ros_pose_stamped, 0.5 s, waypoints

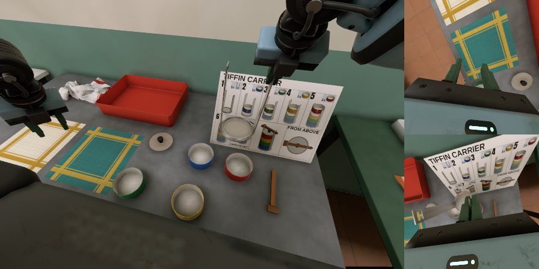R 540 -63 361, 47 -1 -88, -1 -100 1, 3. L 350 512 230, 1 31 -95, 81 -56 -17, 45. Base. Head 14 50. Camera 160 19 565, 62 16 -77, 24 -97 0
right_pose: {position: {x: 0.5399, y: -0.0626, z: 0.3609}, orientation: {x: 0.970, y: -0.005, z: 0.244, w: 0.007}}
right_gripper: {position: 0.0029}
left_pose: {position: {x: 0.3496, y: 0.5121, z: 0.2300}, orientation: {x: -0.880, y: -0.448, z: -0.075, w: 0.137}}
left_gripper: {position: 0.0449}
base: {forward: 0.0000, left: 0.0000, turn_left: 0.000}
head: {pan: 0.244, tilt: 0.872}

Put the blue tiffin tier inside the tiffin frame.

right_pose: {position: {x: 0.5394, y: -0.0625, z: 0.3624}, orientation: {x: 0.970, y: -0.006, z: 0.244, w: 0.003}}
right_gripper: {position: 0.0002}
left_pose: {position: {x: 0.3194, y: 0.4911, z: 0.2033}, orientation: {x: -0.893, y: -0.441, z: -0.035, w: 0.081}}
head: {pan: 0.243, tilt: 0.872}
